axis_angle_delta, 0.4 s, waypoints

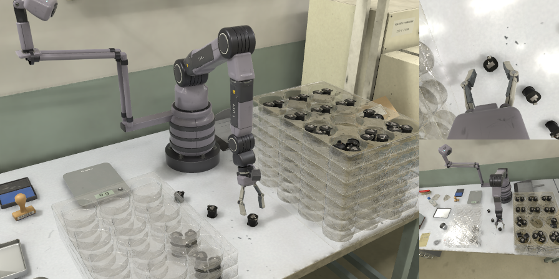R 421 -37 834, 34 0 -94, 1 -100 0, 56. Camera 1274 -704 1621, -76 46 -46, 52 85 0

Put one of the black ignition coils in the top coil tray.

position: 0.4 -0.2 -1.6; rotation: 0.32 -0.48 -0.81 0.6; gripper: 4.5
